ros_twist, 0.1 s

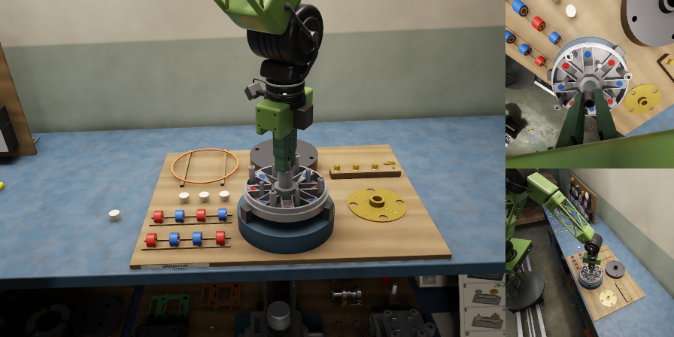R 810 -115 132, -1 0 -100, 100 -3 -1, 17. Base. Camera 218 -441 538, 71 48 -51, 54 -84 -4

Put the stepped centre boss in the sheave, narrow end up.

twist: {linear: {x: -0.001, y: -0.002, z: -0.024}, angular: {x: 0.00, y: 0.00, z: 0.00}}
gripper: {position: 0.000}
cmd_vel: {linear: {x: 0.000, y: 0.000}, angular: {z: 0.00}}
